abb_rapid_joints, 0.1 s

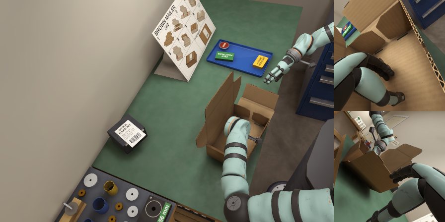R joints 25 79 -59 100 -12 43 37, 390 -263 88, 31 51 -80, 22 79 58, 81, tips 13 -10 103, 17 89 104, 4 88 106. L joints 53 35 -70 95 75 -60 16, 411 20 18, -4 11 -99, -35 93 12, 35, tips 13 -15 105, 18 -63 105, 3 -64 105. Torso joints 337. Base. Camera 247 565 996, 41 -43 -81, -83 -54 -13
T_ROB_R: MoveAbsJ [25.1,78.8,-58.8,99.8,-11.8,43.1,36.7], vmax, fine, tool0;
T_ROB_R: g_MoveTo 80.6;
T_ROB_R: Set_thumb [12.9,-9.9,103.5];
T_ROB_R: Set_index [17.2,89.3,104.0];
T_ROB_R: Set_middle [3.5,87.8,105.5];
T_ROB_L: MoveAbsJ [52.8,34.6,-70.3,95.5,75.1,-60.4,16.5], vmax, fine, tool0;
T_ROB_L: g_MoveTo 35.2;
T_ROB_L: Set_thumb [12.6,-15.4,104.6];
T_ROB_L: Set_index [18.0,-62.9,105.2];
T_ROB_L: Set_middle [3.4,-63.6,105.3];
Set_torso [337.3];
Set_base [0.0,0.0,0.0];

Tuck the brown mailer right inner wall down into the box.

T_ROB_R: MoveAbsJ [25.4,78.5,-59.0,99.6,-11.9,42.8,37.0], vmax, fine, tool0;
T_ROB_R: g_MoveTo 78.0;
T_ROB_R: Set_thumb [12.9,-4.9,104.5];
T_ROB_R: Set_index [17.2,80.3,105.0];
T_ROB_R: Set_middle [3.5,81.8,105.5];
T_ROB_L: MoveAbsJ [53.0,34.3,-70.8,95.1,75.2,-61.4,17.1], vmax, fine, tool0;
T_ROB_L: g_MoveTo 42.8;
T_ROB_L: Set_thumb [12.9,-15.3,104.8];
T_ROB_L: Set_index [18.0,-75.9,105.2];
T_ROB_L: Set_middle [2.6,-65.7,106.6];
Set_base [0.0,0.1,0.0];
